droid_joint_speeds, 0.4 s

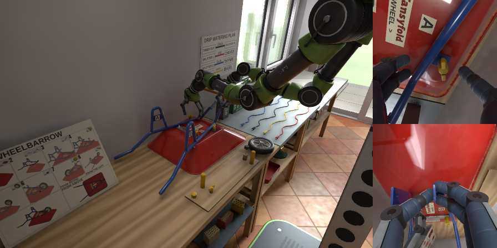R joints -6 12 94 14 -64 -167, 606 -88 174, 0 37 -93, -100 0 0, 0, tips 0 -7 144, 12 7 145, -12 6 145. L joints -18 33 59 -21 -57 -142, 707 49 138, 1 -5 -100, 97 23 0, 70, tips 0 44 145, 12 -44 146, -12 -43 146. Torso joints 717. Base. Camera -59 967 730, 58 -66 -48, -75 -66 1

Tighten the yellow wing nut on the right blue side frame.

[0.00, 0.00, 0.00, 0.00, 0.00, 0.00, 1.00, 0.000, 0.000, 0.000, 0.000, 0.000, 0.000, 0.000, 0.000, 0.000, -0.03, -0.03, 0.05, -0.04, -0.04, 0.01, 0.44, 0.000, 0.000, 0.000, 0.000, 0.000, 0.000, 0.000, 0.000, 0.000, 0.000, 0.000, 0.000, 0.000]
